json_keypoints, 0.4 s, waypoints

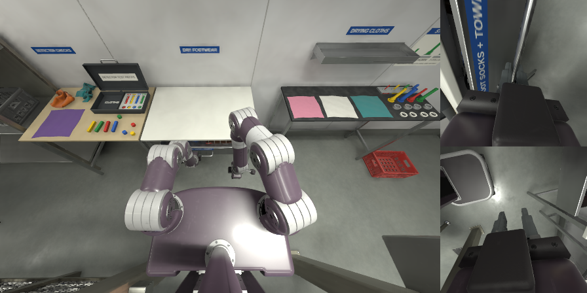R 324 -86 902, 17 7 -98, 99 0 17, 34. L 513 181 767, 61 0 -79, -79 -1 -61, 12. Base. Head 0 60. Camera 7 -1 1789, 50 0 -87, 0 -100 0
{"right": {"points": [304.0, -93.8, 1020.2, 297.7, -85.7, 897.6, 351.2, -85.6, 906.9]}, "left": {"points": [439.5, 180.7, 862.4, 500.1, 180.5, 757.7, 525.4, 180.8, 777.1]}, "base": [0.0, 0.0, 0.000], "head": [-0.001, 1.048]}

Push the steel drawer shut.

{"right": {"points": [304.1, -93.1, 1020.8, 297.7, -85.1, 898.2, 351.2, -84.9, 907.4]}, "left": {"points": [474.6, 181.1, 862.5, 537.5, 180.6, 759.5, 558.0, 180.7, 775.3]}, "base": [0.2, 0.0, 0.000], "head": [0.003, 1.048]}
